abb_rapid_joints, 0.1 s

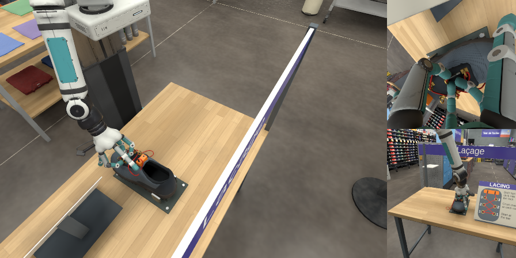R joints 43 56 98 80 23 136, 573 -347 127, 51 4 -86, -25 96 -10, 14, tips 0 -15 132, 111 -35 131, 9 12 132, -9 12 133, -112 -37 129. Torso joints 859. Base. Camera 1028 -482 849, -39 46 -80, 76 65 0
MoveAbsJ [42.9,56.0,98.2,80.4,22.6,136.0], vmax, fine, tool0;
g_MoveTo 14.1;
Set_thumb [0.0,-15.3,132.5];
Set_index [111.0,-35.5,131.1];
Set_middle [9.3,11.9,132.2];
Set_ring [-8.7,11.8,132.8];
Set_little [-112.4,-36.7,129.3];
Set_torso [858.8];
Set_base [0.0,0.0,0.0];

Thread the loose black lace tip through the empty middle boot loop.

MoveAbsJ [42.7,56.3,97.9,80.9,22.5,135.8], vmax, fine, tool0;
g_MoveTo 14.4;
Set_thumb [0.0,-15.4,132.5];
Set_index [114.1,-36.5,127.8];
Set_middle [8.5,12.4,132.6];
Set_ring [-8.8,11.9,133.3];
Set_little [-112.3,-36.2,129.5];
Set_base [0.0,-0.1,0.0];
